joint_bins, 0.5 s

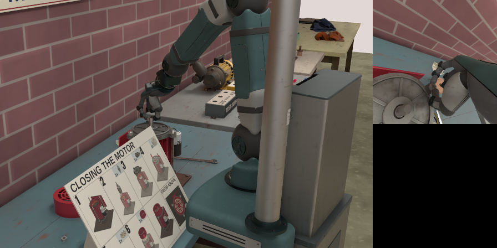R joints 20 4 129 10 3, 497 -145 189, 1 3 -100, 92 -39 0, 0, tips 12 36 107, 24 57 109, 6 44 69. Torso joints 569. Base. Camera -416 1032 720, 52 -79 -34, -83 -56 2

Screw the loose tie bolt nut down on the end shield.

128 128 128 128 128 0 130 128 127 125 129 128 128 128 128 128 128 128 128
